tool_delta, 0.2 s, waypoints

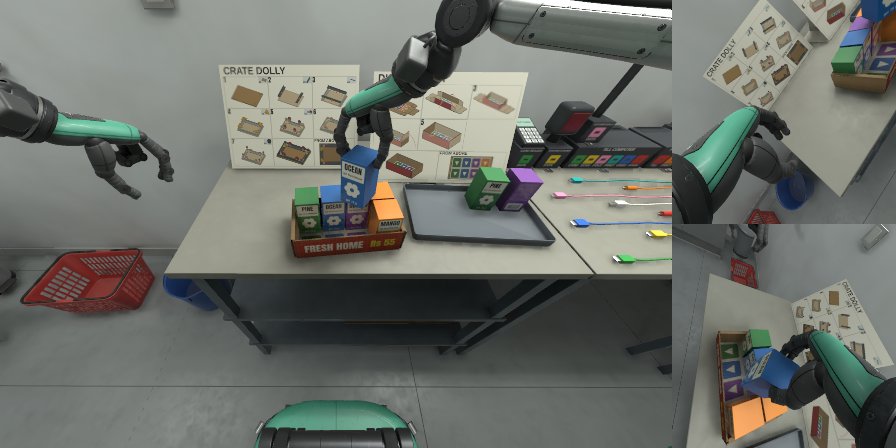R 47 222 371, 1 100 -1, -84 1 55, 49, tips 15 14 124, 24 78 125, 6 78 125, -10 42 56, -22 42 51. L -341 250 331, 0 100 0, -44 0 -90, 42, tips 15 -19 124, 24 -75 125, 7 -75 125, -10 -40 66, -21 -39 59. Base. Head 0 38. Camera 437, 0 74 67, 100 0 0

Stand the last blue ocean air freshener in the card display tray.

R524512502499500464485t501512499i499495500m500494499r500500500l500500500 L500500500t500500500i500500500m500500500r500500499l501500500
